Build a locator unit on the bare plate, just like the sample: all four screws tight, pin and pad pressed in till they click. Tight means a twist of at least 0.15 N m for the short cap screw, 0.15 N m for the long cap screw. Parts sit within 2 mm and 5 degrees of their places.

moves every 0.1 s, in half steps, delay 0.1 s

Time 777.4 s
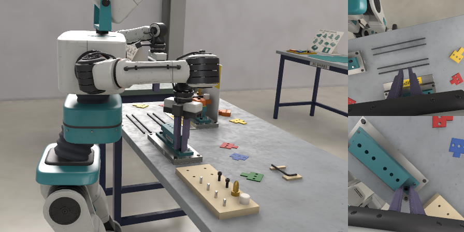C516 R513629583500600500594500466018e521546509 L485603692500600500468500595017e421554726

R501502498500388500500
R502500501500388500500
R500498500498388499500e501496503
R500500500500388500500
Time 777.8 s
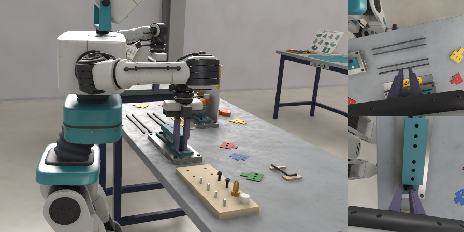C516 R512629582500600500587500549018e521547509 L485603692500600500468500595017e421554726

R500500500500388500500
R500500500500388500500
R499500502500390500500e500496500
R495500502500394500500
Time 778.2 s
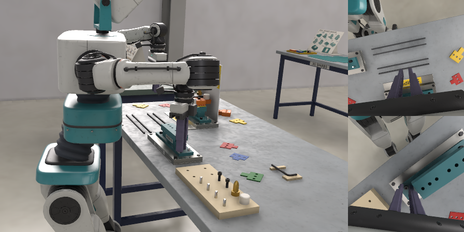C516 R513629582500600500519500598017e521547508 L485603692500600500468500595017e421554726

R494500504498406499483
R497500503500438500500
R497500501500470500500
R498500499498488499500
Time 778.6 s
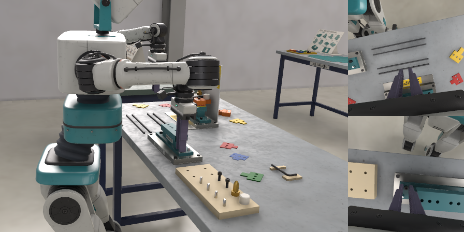C516 R513629582500600500462500592018e521547509 L485603692500600500468500595017e421554726

hold
hold
hold
hold
R500500500500548500500
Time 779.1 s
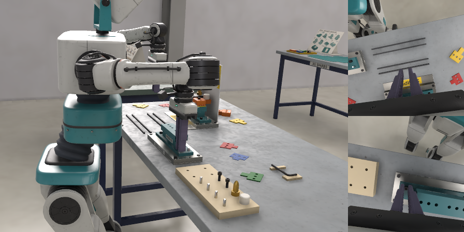C516 R512629582500600500459500591012e522547509 L485603692500600500468500595017e421554726

R500500500500598500500
R499500502502612501500e499494497
R499500502502612501500
R500500500497612501500
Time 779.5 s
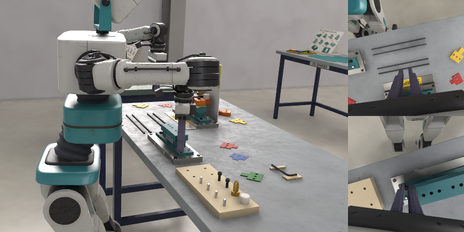C516 R512629582500600501527499596012e521547509 L485603692500600500468500595017e421554726

R500500500500612500500
R500500500500612500500
R500500500500612500500e500496500
R500500500500612500500
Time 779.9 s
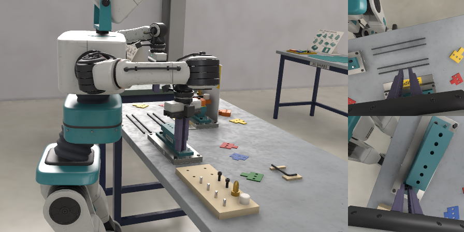C516 R512629582500600500591500542011e521547509 L485603692500600500468500595017e421554726

R500500500500612500500
R500500500500612500500e499494502
R500500500501612498500
R500500500501612498500
